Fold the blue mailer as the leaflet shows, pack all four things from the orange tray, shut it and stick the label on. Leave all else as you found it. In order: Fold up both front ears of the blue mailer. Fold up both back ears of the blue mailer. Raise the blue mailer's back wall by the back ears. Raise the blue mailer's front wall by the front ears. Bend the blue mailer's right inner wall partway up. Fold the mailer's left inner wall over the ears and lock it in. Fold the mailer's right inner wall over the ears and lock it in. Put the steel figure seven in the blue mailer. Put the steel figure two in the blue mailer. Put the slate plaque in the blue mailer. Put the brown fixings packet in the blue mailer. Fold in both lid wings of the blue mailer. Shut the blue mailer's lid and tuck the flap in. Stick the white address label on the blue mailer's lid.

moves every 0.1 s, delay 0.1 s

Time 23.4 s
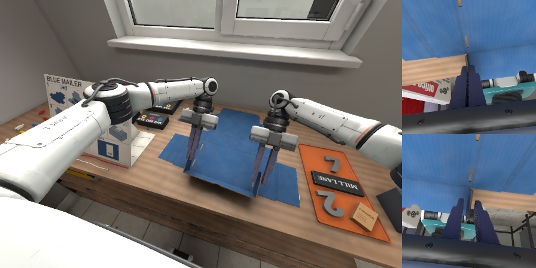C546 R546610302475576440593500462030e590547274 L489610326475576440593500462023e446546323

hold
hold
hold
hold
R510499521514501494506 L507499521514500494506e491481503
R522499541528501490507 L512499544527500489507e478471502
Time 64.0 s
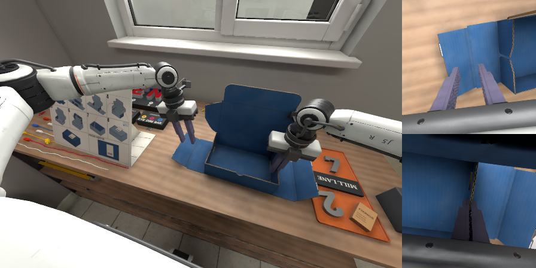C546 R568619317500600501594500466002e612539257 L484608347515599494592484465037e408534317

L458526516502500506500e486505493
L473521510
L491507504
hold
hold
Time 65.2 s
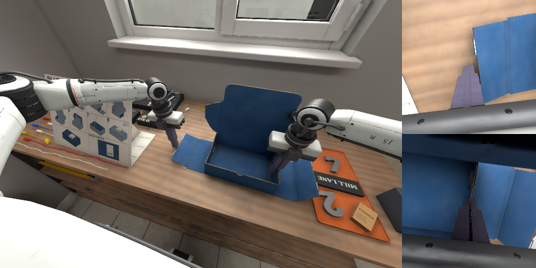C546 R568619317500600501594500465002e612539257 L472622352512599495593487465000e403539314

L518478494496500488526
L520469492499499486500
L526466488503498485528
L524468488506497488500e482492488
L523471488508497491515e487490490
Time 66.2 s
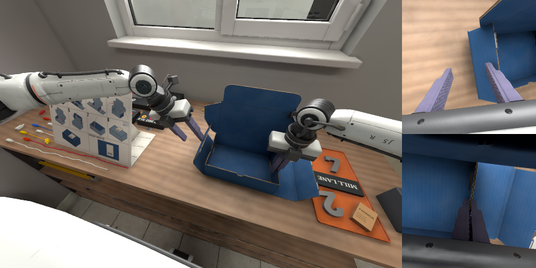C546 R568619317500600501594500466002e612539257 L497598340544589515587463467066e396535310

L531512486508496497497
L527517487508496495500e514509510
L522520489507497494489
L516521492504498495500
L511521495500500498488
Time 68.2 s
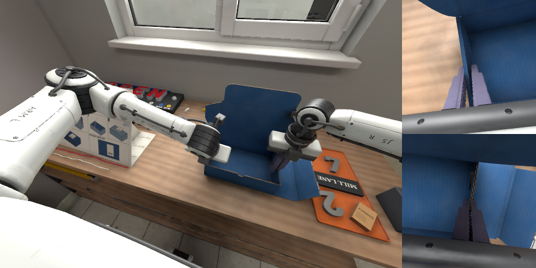C545 R568619318500600501594500466002e612539258 L510616334516587547594502465009e428540323

L493518503497500504495
hold
hold
L494518503497502503500
hold
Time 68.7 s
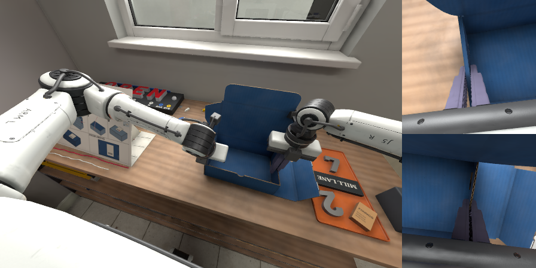C545 R568619318500600501594500466002e612539258 L509616335516587547594501466008e428540323

hold
hold
hold
hold
R499504500 L497509502499501501500
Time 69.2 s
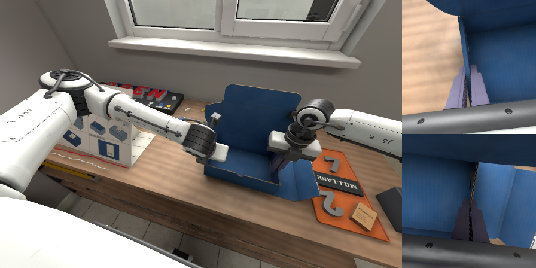C545 R568619318500600501594500466002e612539258 L509616335516587547594501466008e428540323

R498501502500500500500 L498502502500500500500
R491500509 L492500510e490496498
R484500518 L485500519500501500500e481495496
R480500521500501500500 L481500523e476494495
R480501521 L481500522
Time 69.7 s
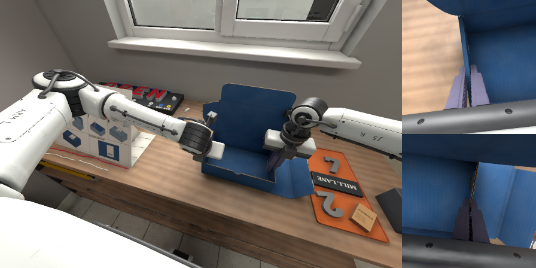C546 R564619322500600501594500466002e607540263 L505616339516587547594501466008e422538321

R480500522500501500500 L481500522
R481500520 L483501521
R488501512 L489504513501501500500
R495501504500501501526 L496506504
R499501501 L500507501
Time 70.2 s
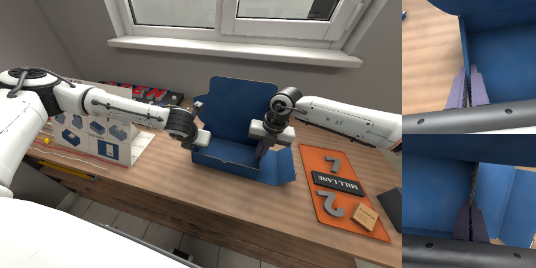C546 R556618331501600501594500465002e598540269 L497615348517587547594500466007e414537319

R499500501500500500500
hold
hold
R501501500
R501498500
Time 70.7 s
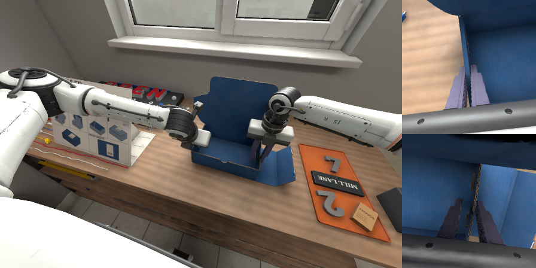C546 R555618331500600501594500465028e598540270 L497615348517587547594501465007e414537319

R501479500
R500460500
R498459501500500501500
R496470502500500501472
R489482505500500502500
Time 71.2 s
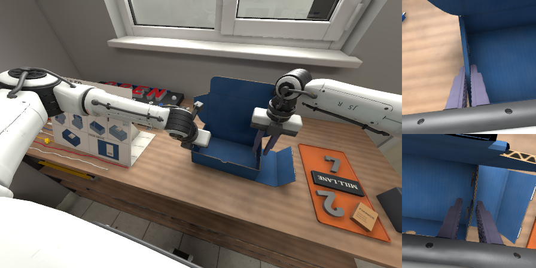C546 R555603331499600501594501465028e599533269 L498615349517587547594501465007e414538319

R479491510501500504500
R466498516502500507500
R455501520503500509500
R449501523503499510500
R449500523503499510500
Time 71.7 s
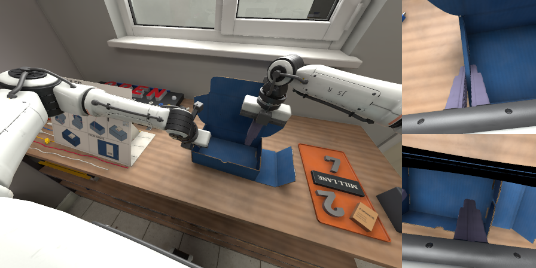C546 R538599339488599505593513466000e588534276 L498615348517586547594500465008e414537319

R450500523504499510500
R450500523504500510500
R449501523504500510500
R451501522504500510500
R462502518503500508500
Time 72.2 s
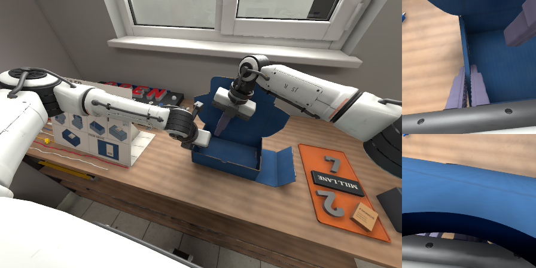C546 R510599351470595510589532468000e570539282 L498615349517586547594500465008e414537319

R474504512502500505500
R485510508502499503500
R493514504
R498515502
R500512501
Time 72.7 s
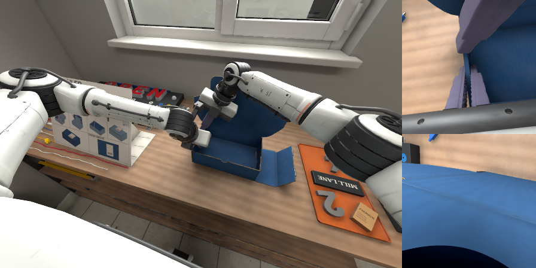C546 R500604356463592513587539470000e563542283 L498615349517586547594500465008e414537319

hold
hold
R503509501499501499500 L497512498497500501508
R504511501499502498500 L497517497496500501500
R504515501 L497518497495499501500
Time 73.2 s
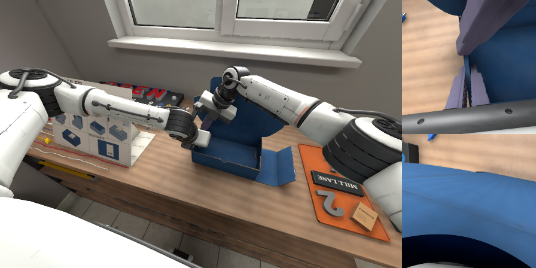C545 R500605357463592514587539470000e563543284 L498616349517586548594500465008e414538320

R504520501
R504523501 L497519497
R504525501
R504525501 L497520497
R504526501 L497519497495500502508
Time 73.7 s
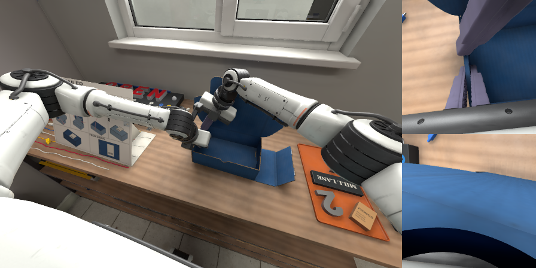C545 R500605357462592514586540469000e563544284 L498616350517586547594500465009e414539320

hold
hold
hold
hold
hold
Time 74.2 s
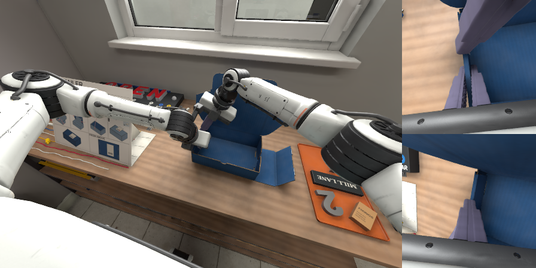C545 R500605357462591514586541469000e563544284 L498617349517587546594500465009e414539320

R504523501 L498513498497500501510
R504515501 L498513498497500501506
R505507501
R504506501
R504506501
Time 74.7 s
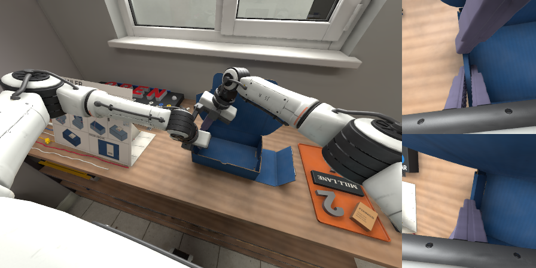C545 R500605357463592514587539469000e563543283 L498617349517587546594500465009e414539320

L499502502500499500500
hold
hold
hold
R502511501499501498500
R502515501499501497500
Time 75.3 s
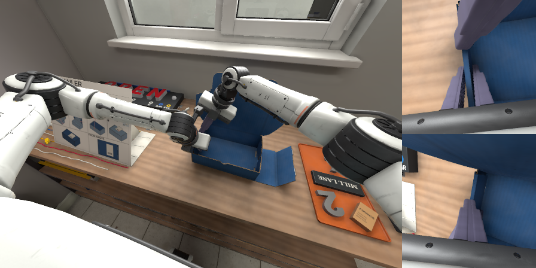C546 R500605356464592513587539469000e563543283 L497620348516588544594500466015e414539319

R502519501
R502522501499500498500
R502524501
R502526501 L500503502
R503526500
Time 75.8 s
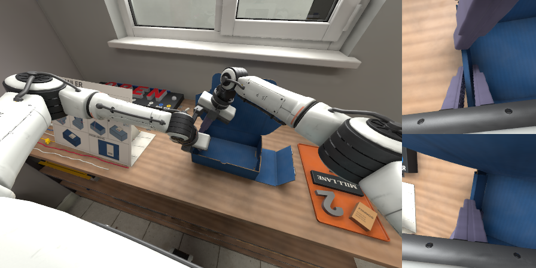C545 R499605357464592513587539468000e561543284 L497620348516588545594500466015e414540320

hold
hold
R504525500
R504517500
R504508500
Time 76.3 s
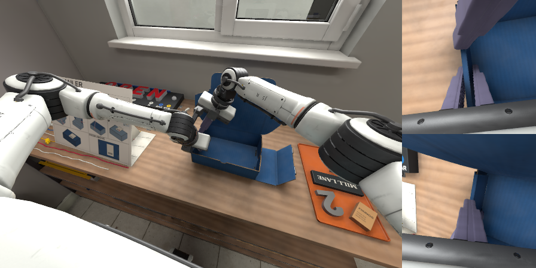C545 R499605357464592513587539469000e562543284 L497620348516588545594500466015e414540320

R502507500
R502507500
hold
hold
R501509501 L499500502502500505505
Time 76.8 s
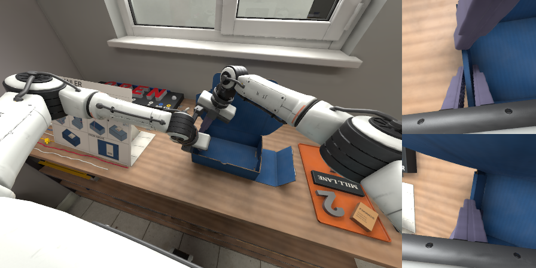C546 R500605356465593513587537468000e562542283 L497620348516588544594500466015e414540319

R500510501 L498500502503500508500
R500514501 L498500502502500506500
R500518500 L497501502
R501521500 Le501495501
R503524500e497506500 L497502502
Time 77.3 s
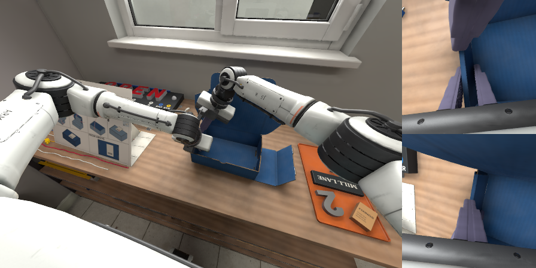C545 R499605357464592514587538468000e561543284 L496619348510588547594508466020e418538321

R503525500e495508500 L496502502
R503526499e496509500
R504526499
hold
hold
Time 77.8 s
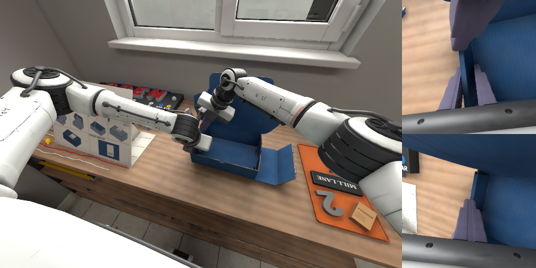C545 R499606357463592514586539469000e561543284 L496620349510588547594508466020e418538322

hold
R504517499 L498503503498500499500
R504508499 L499502503497500496497
R502501500 L499502503498500495496
R501496500 L500502502499500496500
R502496501500500501500 L501501500499500497497
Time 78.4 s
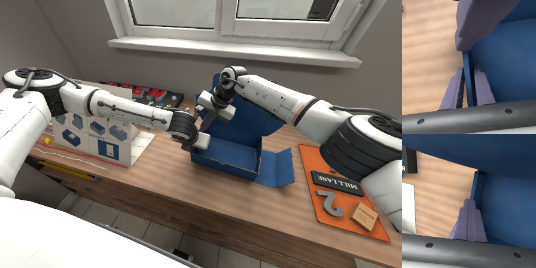C546 R499605356465593513587537468000e561542283 L496620348514588545594503465016e415538320

R502498502501500504500
R502505501501500504500 L500501499500499500497
R501510500
R500507500 L500501500500500501497
hold
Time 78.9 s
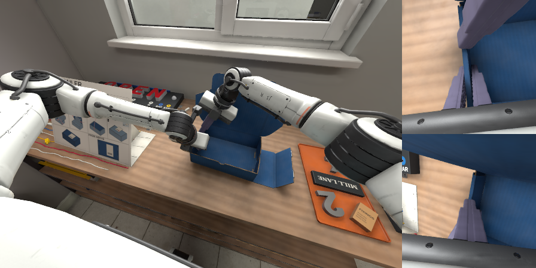C546 R500605357461591514585541469000e564543283 L496620348516588544594500465009e414538319

hold
R501508500499500497500
R501511500499500496500
R501515500 L500500500500500500496
R501520500499500498500
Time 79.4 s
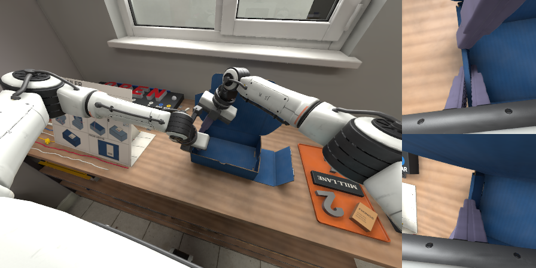C545 R500605357463592514586539468000e563543283 L496620349516588544594500465008e414539320

R501523500 L500501500
R501526500 L500502500500500500508
R501527500
hold
hold
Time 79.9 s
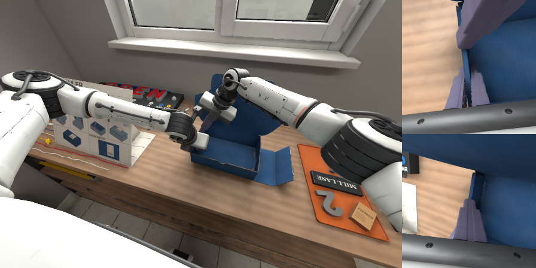C545 R500605358462591514586541469000e563543284 L496621349516588544594500465008e414539320

hold
R501527500 L500502500500500500508
L500502500500500500510
L500502500499500500506
hold
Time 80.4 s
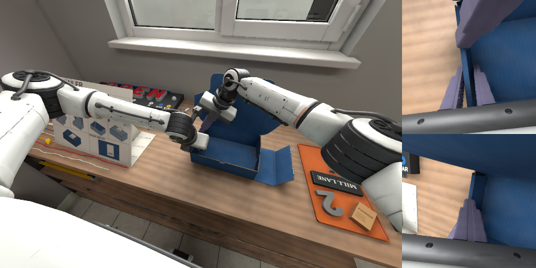C545 R500605358462591514586541469000e563543284 L497620349517588544594500465019e414539320

hold
hold
hold
hold
R502527500
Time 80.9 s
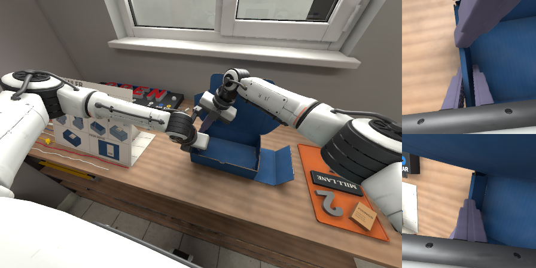C545 R500605358462591514586541469000e563543284 L497620348517588544594499465015e414539320

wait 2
R502526500
R502517500
R502509500
R501507500
R501507500
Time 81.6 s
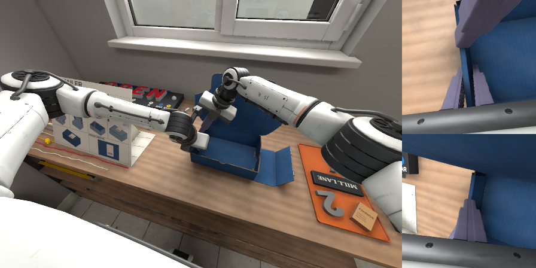C546 R500605357463592514586539468000e562542283 L497620348517588543594499465015e414539319

hold
hold
L498489500506499499500
L498476496512499497500
L499470493514500495500
L499471493513500495500
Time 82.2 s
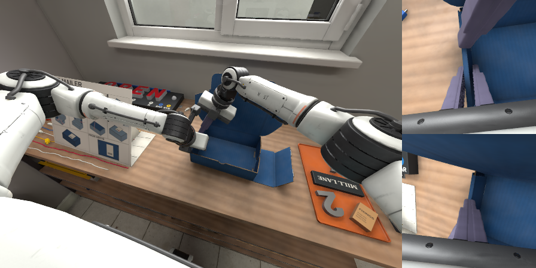C546 R500605357464592514587539468000e562542283 L496613347519582553594500466015e410538318

L499471494513500496500
L499473494512500496500
L500483496507500497500
hold
hold
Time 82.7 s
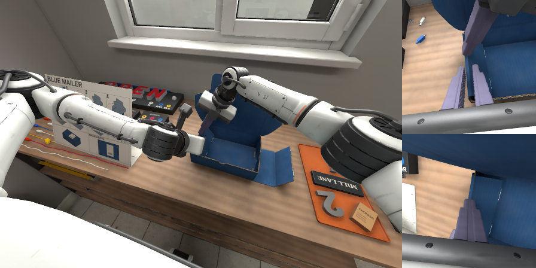C546 R500605357464592514587539468000e562542283 L496601344525569568594499466015e408537317

L500502501500500501485
hold
hold
hold
hold
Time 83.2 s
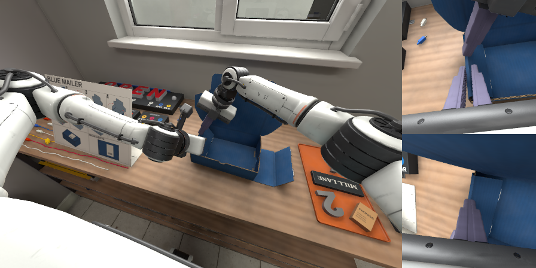C546 R500605357464592514587539468000e562542283 L495601344524569568594500466000e408537317

hold
hold
L500503501
L500506501
R501512500 L500509500
R501515500 L500511499
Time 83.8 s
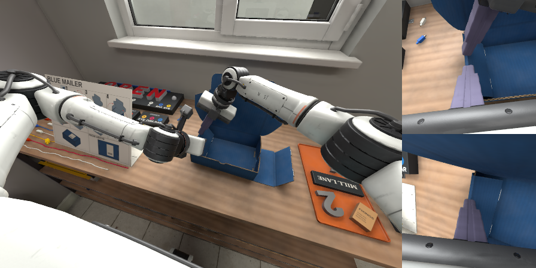C546 R500605357464592514587539468000e562542283 L496603344524569568594500466000e409539317

R501518500 L499511499e502502501
R501521500 L498512499
R501522500 L498514499
R501523500 L497515500
R501524500
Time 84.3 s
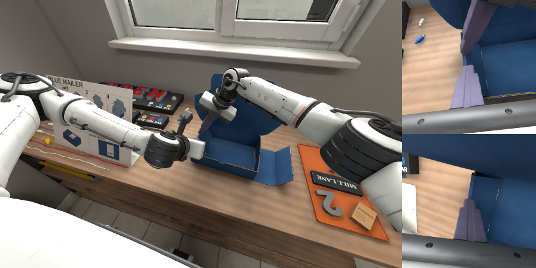C545 R500605358462592514586540469000e562543284 L496604344525567570594500465000e409539319

L497514500
L497514500
R501522500 L497512500
R501515500 L497508501
R502508500 L497503502
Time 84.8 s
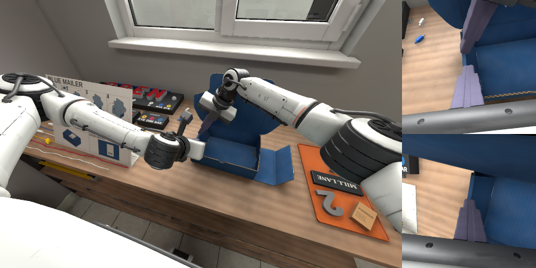C545 R500605358463592514586540469000e562543284 L496604343525568569594500465000e409539318

R501506500 L497502502
hold
hold
L499503501
hold
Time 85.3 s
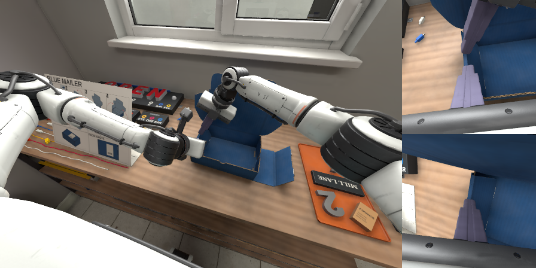C546 R500605357464592514587539468000e562542283 L496603343525569568594500466000e409538317

L499503501499500500540
L499500501
L500499501
L504510502498500501500
L506525505496500502500
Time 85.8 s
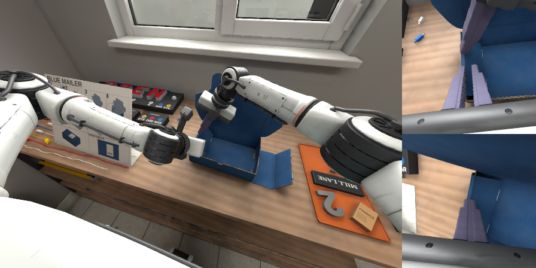C546 R500605357464592514587539469000e562542283 L497603344526569568594500465034e410538318

L503538506492499503500e512509504
R500502501 L502547505488500503494
L500503503499500500500
L498503505
L499503504500500498510
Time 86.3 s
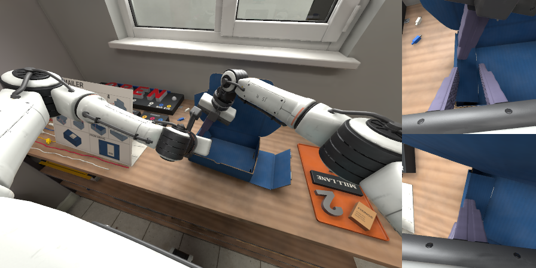C545 R500606357464593513587538468000e562543284 L498604345522570568594504466034e414538320

R500502503 L503504503499501497506
L501505501498500499500
L500505501
hold
hold
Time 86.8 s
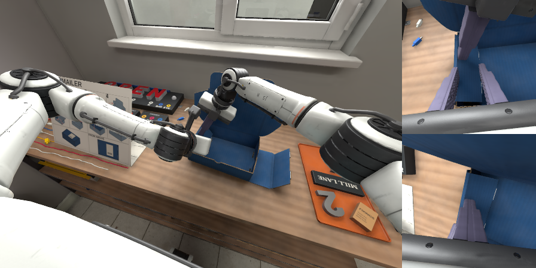C546 R500606357465593514587538468000e562543283 L499603345523570568594502466040e414538319

L499507501
R499502500
R499498500
R497494501 L499507501
R492493504500503501500
R488496506500506502500
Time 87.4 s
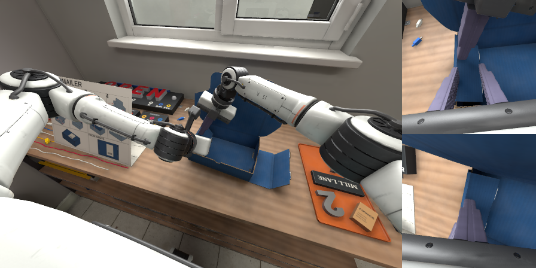C546 R499604357465593513587538468000e561542283 L500603345523569568594502465040e414538319

R491503505
R497508503
R500509501500501500500
R501511501
hold
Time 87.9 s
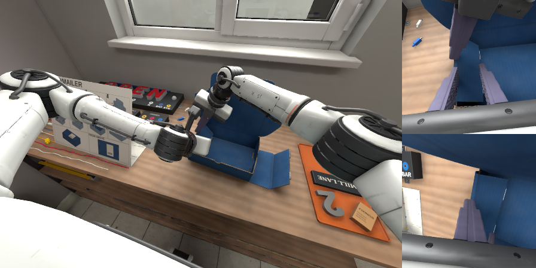C545 R496604359464592516584540463000e559542284 L499604346523569568594502466040e414538320

hold
L499504501
L498500500498501499522
L492499498498503498500
L487500496498505497500
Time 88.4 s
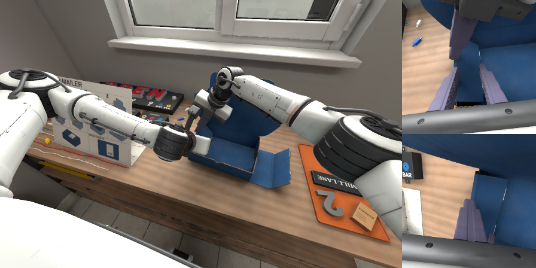C545 R496604359463592516584540463000e559542284 L499603345525570567593501464041e410538318

L489501498498504498500
hold
hold
hold
hold
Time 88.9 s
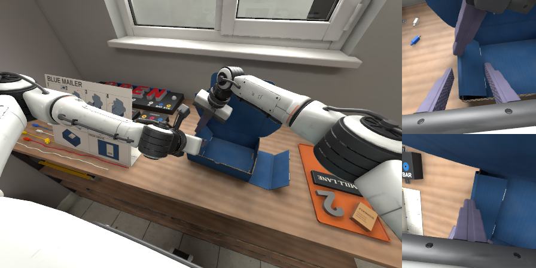C545 R496604359463592516584540463000e559542284 L496603344530570565592498460062e404538315

L501513505498501502497e504500502
L502526508496502504495e509503504
L502531508495501503500e509506504
L502529507494500502486e507509503
R501508501 L499518507495500502500e502505501
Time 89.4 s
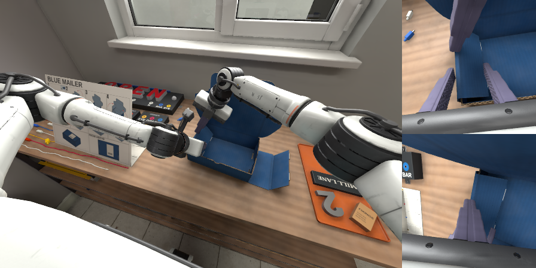C545 R496605359463592516584540463000e559542284 L496613347527575560591500459047e408540317

R501505501 L497509505497501502490e499498500
R501500501 L494502505498500501486e496497498
R500497500 L494501505498499501483e494498498
R500496500 L494501505e495499498
R500495500 L496500502500500501491e496497499
